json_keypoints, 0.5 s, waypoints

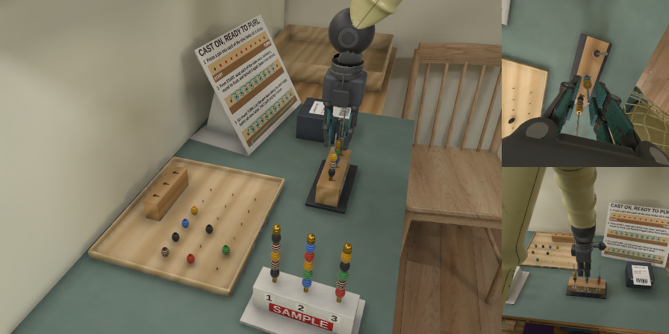R 632 -327 946, 0 0 -100, -100 -9 0, 26. Base. Camera 454 513 1443, 35 -75 -57, -91 -42 0
{"arm": {"points": [632.4, -326.6, 1066.1, 655.3, -324.5, 946.1, 609.5, -328.7, 946.1]}, "base": [0.0, 0.0, 0.000]}

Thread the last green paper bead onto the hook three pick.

{"arm": {"points": [641.5, -301.3, 1165.0, 664.4, -299.2, 1045.0, 618.6, -303.4, 1045.0]}, "base": [0.0, 0.1, 0.000]}
